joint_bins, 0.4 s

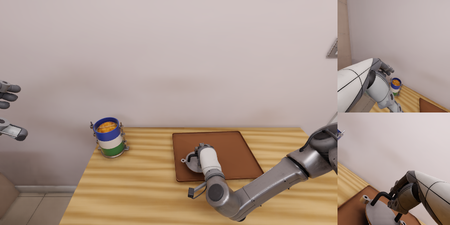R joints 64 51 -118 121 -31 -95 130, 576 -162 85, 68 -1 -73, 73 -1 68, 6, tips 16 38 134, 25 60 135, 7 61 135, -11 62 131. L joints -18 107 77 142 -84 79 -56, 358 226 502, 49 -56 -67, -78 -63 -4, 104, tips 9 10 133, 25 -112 135, 7 -113 135, -11 -113 131. Torso joints 710. Camera 141 -5 643, 80 -5 -60, -6 -100 0

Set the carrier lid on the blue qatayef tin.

140 138 133 149 137 126 118 0 128 128 128 128 128 128 128 128 128 128 128 128 128 128 128 129 127 128 129 255 128 128 128 128 128 128 128 128 128 128 128 128 129
